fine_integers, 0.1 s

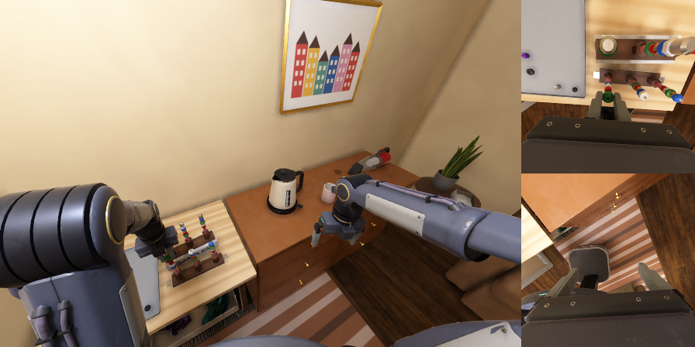R 364 -254 1063, 0 0 -100, 0 -100 0, 110. L 394 306 968, 0 0 -100, 41 -91 0, 20. Base. Camera 59 -5 1568, 80 -4 -60, -5 -100 0
36431,-25360,106280,31369,-44,60,11000,39412,30647,96776,30707,6575,14,2032,0,0,0

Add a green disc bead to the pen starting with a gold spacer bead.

36420,-25350,106286,31362,-43,59,11000,39288,30642,96371,30706,6528,52,0,14,-13,-4
